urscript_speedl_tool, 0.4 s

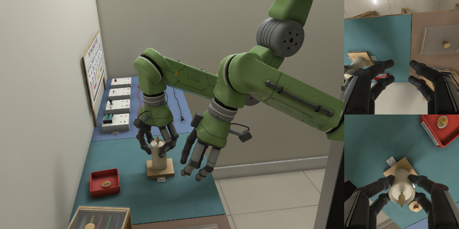R -66 493 773, 0 100 0, -88 0 48, 24, tips 18 -20 146, 18 20 145, -18 21 146, -18 -19 146. L 24 439 603, -42 91 0, 1 0 -100, 30, tips 18 23 146, 18 -23 147, -18 -22 147, -18 23 147. Base. Camera 569, -2 44 90, 100 5 0

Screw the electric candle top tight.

speedl(in_tool([0.000, 0.000, -0.002, 0.00, 0.00, 0.00]), a=5) # right
rq_move(234) # right
set_thumb([-0.001, -0.071, 0.041]) # right
set_index([-0.004, 0.089, 0.068]) # right
set_middle([-0.004, 0.093, 0.070]) # right
set_ring([-0.004, -0.089, 0.065]) # right
speedl(in_tool([0.000, 0.000, 0.000, 0.00, 0.00, 0.00]), a=5) # left
rq_move(195) # left
set_thumb([0.000, 0.000, 0.000]) # left
set_index([0.000, 0.000, 0.000]) # left
set_middle([0.000, 0.000, 0.000]) # left
set_ring([0.000, 0.000, 0.000]) # left
set_base([0.000, 0.000, 0.000])
